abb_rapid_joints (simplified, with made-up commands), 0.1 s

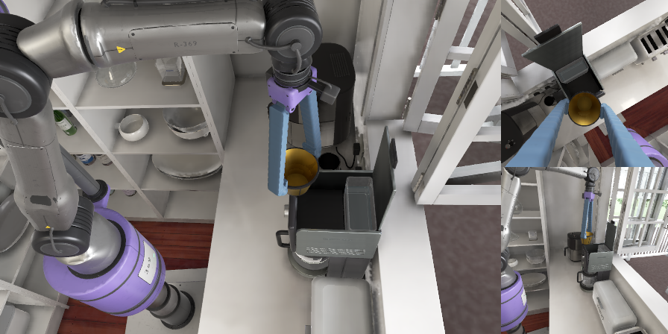R joints -5 18 80 1 83 48, 675 63 558, -1 1 -100, -68 -74 0, 107. Torso joints 357. Camera 661 -415 1325, -11 53 -84, 99 -1 -13
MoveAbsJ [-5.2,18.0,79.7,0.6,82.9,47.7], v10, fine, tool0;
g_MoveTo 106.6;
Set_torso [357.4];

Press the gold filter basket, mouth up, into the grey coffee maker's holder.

MoveAbsJ [-3.5,21.8,75.1,0.0,82.9,46.0], v300, fine, tool0;
g_MoveTo 103.3;
